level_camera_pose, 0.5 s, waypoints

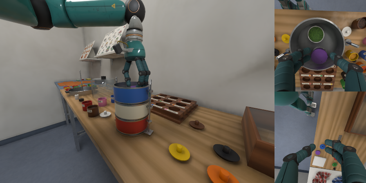R 336 -52 -179, 0 100 -1, 53 1 85, 24, tips 0 -21 145, 12 20 146, -12 20 147. L -12 59 353, -1 100 0, -68 -1 73, 50, tips 0 34 146, 12 -33 147, -12 -34 147. Base. Head 46 14. Camera 230, 0 25 97, 100 0 0
R584487205500600499553501585024t500500500i500500500m500500500 L497515338499600500432499573050t500500500i500500500m500500500 B500500500 E500500

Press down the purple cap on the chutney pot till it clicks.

R584487205500600499553500585024t500500501i500501501 L499507339499600500432499574051
